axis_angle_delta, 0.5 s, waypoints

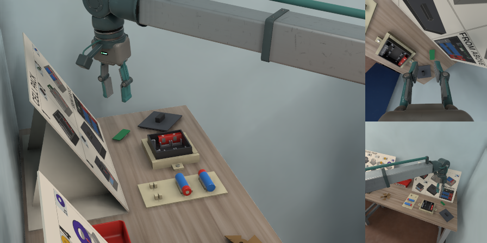R 747 666 144, 12 -4 -99, 69 72 5, 37. Camera -501 826 662, 88 -22 -43, -26 -97 -4

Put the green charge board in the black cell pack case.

position: 5.2 -0.6 -9.2; rotation: -0.98 -0.09 0.15 4.5
